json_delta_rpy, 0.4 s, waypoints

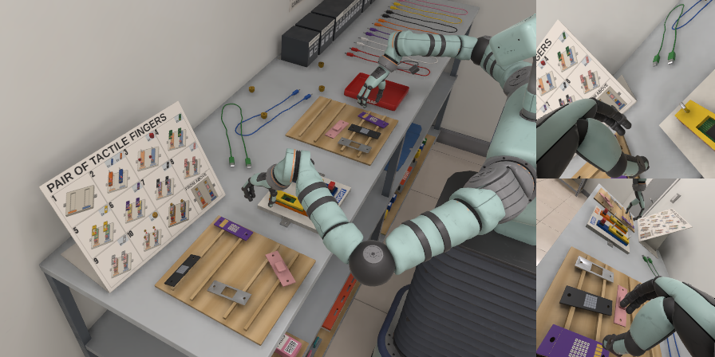R 501 -231 952, 0 1 -100, 50 87 1, 42, tips 12 12 104, 17 67 105, 4 67 105. L 595 322 930, 3 -1 -100, -100 0 -3, 42, tips 13 -12 104, 18 -66 105, 3 -66 105. Base. Camera 137 1113 1847, 36 -64 -68, -87 -49 1

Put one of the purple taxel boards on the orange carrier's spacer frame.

{"right": {"position": {"x": -0.1, "y": -0.2, "z": 0.0}, "thumb": {"thumb_x": 0.1, "thumb_y": -0.2, "thumb_z": 0.0}, "index": {"index_x": 0.0, "index_y": 0.4, "index_z": 0.0}, "middle": {"middle_x": 0.0, "middle_y": -0.4, "middle_z": -0.1}}, "left": {"position": {"x": 15.7, "y": 29.7, "z": 0.7}, "rotation": {"roll": 0.2, "pitch": 0.3, "yaw": 28.5}, "thumb": {"thumb_x": -0.8, "thumb_y": -0.5, "thumb_z": 0.0}, "index": {"index_x": 0.0, "index_y": -0.2, "index_z": 0.0}, "middle": {"middle_x": 0.0, "middle_y": -0.1, "middle_z": 0.0}}, "base": {"forward": 0.1, "left": 0.0, "turn_left": 0.0}}
